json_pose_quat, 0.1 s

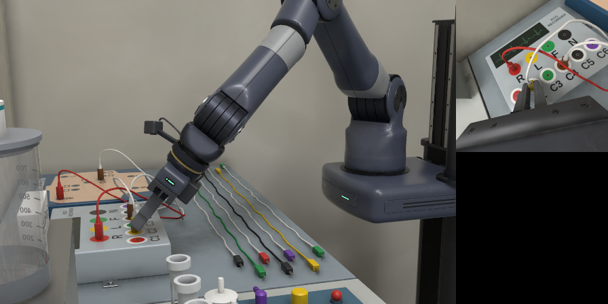R 648 278 937, 59 -21 -78, -34 -94 0, 11. Base. Camera 718 1206 1237, -23 -95 -20, -97 24 -2
{"arm": {"position": [0.648, 0.278, 0.937], "rotation": [0.057, 0.928, -0.165, 0.329], "gripper": 0.011}, "base": [0.000, 0.000, 0.000]}

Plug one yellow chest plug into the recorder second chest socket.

{"arm": {"position": [0.647, 0.278, 0.936], "rotation": [0.057, 0.931, -0.165, 0.320], "gripper": 0.000}, "base": [0.000, 0.000, 0.001]}
